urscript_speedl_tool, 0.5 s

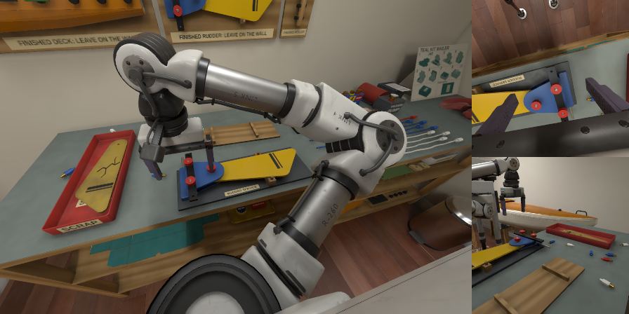R -120 289 249, 0 100 0, -97 0 -25, 110. Base. Camera 473, 0 71 71, 100 0 0

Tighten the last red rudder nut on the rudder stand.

speedl(in_tool([0.011, -0.001, -0.006, 0.00, -0.01, -0.17]), a=5)
rq_move(0)
set_base([0.000, 0.000, 0.000])
